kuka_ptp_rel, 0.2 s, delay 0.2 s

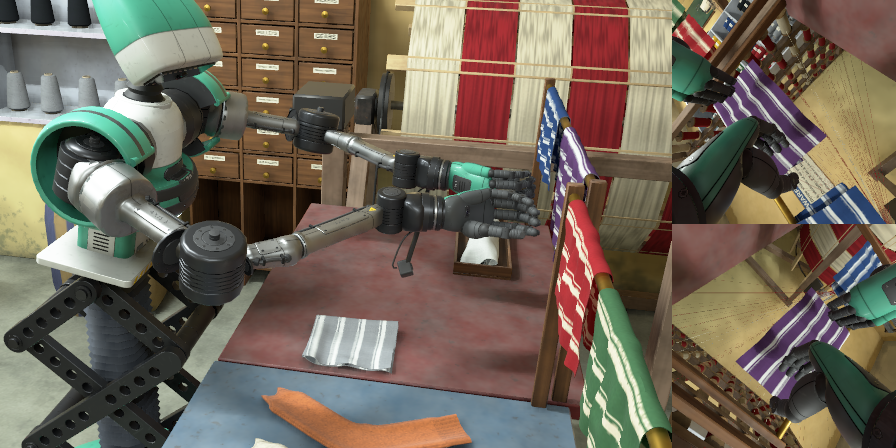R joints 82 32 -75 85 -10 -42 -15, 761 -117 1054, 88 -47 8, 47 87 -12, 40, tips 15 20 124, 21 74 125, 4 74 125, -13 75 122, -27 76 110. L joints 85 31 -79 83 -9 -43 -13, 766 113 1053, 88 47 7, -48 87 13, 40, tips 15 -19 124, 21 -74 126, 4 -74 125, -13 -75 122, -27 -77 109. Torso joints 210. Base. Camera 641 -1246 1513, -15 91 -39, 98 18 3

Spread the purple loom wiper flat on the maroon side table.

R: PTP_REL {A1 0.44, A2 -0.69, A3 -2.70, A4 -1.49, A5 -2.50, A6 -0.46, A7 -4.44}
L: PTP_REL {A1 0.42, A2 -0.96, A3 -2.77, A4 -1.58, A5 -2.46, A6 -0.64, A7 -4.33}
